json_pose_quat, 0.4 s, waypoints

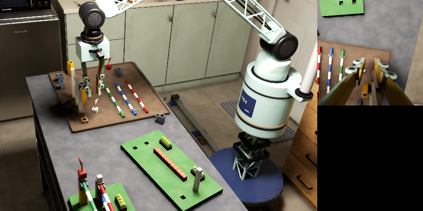R 982 -21 187, -1 1 -100, 100 1 -1, 30. Base. Camera 1380 1344 1122, -38 -72 -58, -91 41 9
{"arm": {"position": [0.982, -0.021, 0.187], "rotation": [0.006, -0.705, -0.709, -0.001], "gripper": 0.030}, "base": [0.000, 0.000, 0.000]}

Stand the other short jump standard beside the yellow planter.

{"arm": {"position": [1.020, -0.107, 0.183], "rotation": [-0.001, -0.713, -0.701, -0.001]}}
